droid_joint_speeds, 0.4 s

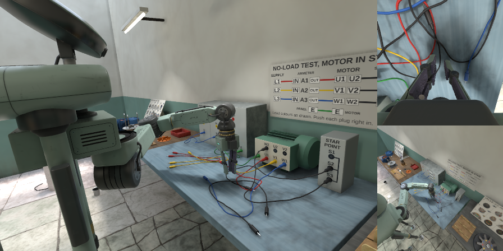R joints -59 96 77 115 -102 -98 43, 658 2 55, -1 -4 -100, -98 18 0, 18. Torso joints 592. Base. Camera 142 -587 437, 49 84 -23, 85 -51 -8

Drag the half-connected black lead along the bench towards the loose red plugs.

[-0.05, -0.11, 0.11, 0.03, 0.14, 0.05, 0.08, 0.85, 0.000, 0.000, 0.000, 0.000]
